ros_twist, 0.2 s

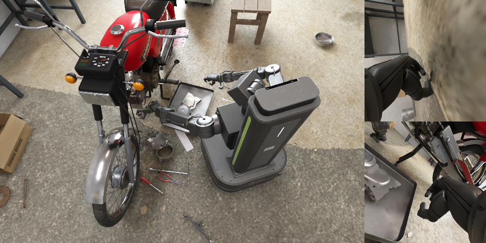R 583 10 132, 24 24 -94, 65 68 34, 8, tips 14 25 90, 15 54 92, 5 36 63, -8 34 56, -18 33 50. L 530 587 12, -35 60 -73, -85 -53 -3, 9, tips 14 -25 91, 14 -55 92, 5 -37 62, -8 -34 55, -17 -32 50. Base. Camera -435 403 1551, 47 -7 -88, -28 -96 -7

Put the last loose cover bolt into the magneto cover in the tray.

right_twist: {linear: {x: 0.000, y: 0.000, z: 0.000}, angular: {x: 0.00, y: 0.00, z: 0.00}}
right_gripper: {position: 0.008}
right_thumb: {thumb_x: 0.000, thumb_y: 0.000, thumb_z: 0.000}
right_index: {index_x: 0.000, index_y: 0.000, index_z: 0.000}
right_middle: {middle_x: 0.000, middle_y: 0.000, middle_z: 0.000}
right_ring: {ring_x: 0.000, ring_y: 0.000, ring_z: 0.000}
right_little: {little_x: 0.000, little_y: 0.000, little_z: 0.000}
left_twist: {linear: {x: 0.001, y: 0.001, z: -0.002}, angular: {x: 0.00, y: 0.00, z: 0.00}}
left_gripper: {position: 0.008}
left_thumb: {thumb_x: 0.000, thumb_y: 0.000, thumb_z: 0.000}
left_index: {index_x: 0.000, index_y: 0.000, index_z: 0.000}
left_middle: {middle_x: 0.000, middle_y: 0.000, middle_z: 0.000}
left_ring: {ring_x: 0.000, ring_y: 0.000, ring_z: 0.000}
left_little: {little_x: 0.000, little_y: 0.000, little_z: 0.000}
cmd_vel: {linear: {x: 0.000, y: 0.000}, angular: {z: 0.00}}
